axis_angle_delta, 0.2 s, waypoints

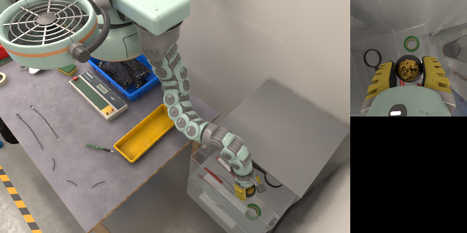R 718 -10 134, 41 4 -91, -8 -99 -8, 52. Camera 757 -440 1087, -41 40 -82, 71 71 0

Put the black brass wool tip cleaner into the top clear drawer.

position: 0.2 0.8 -4.6; rotation: 0.81 -0.18 -0.56 0.8; gripper: 4.4
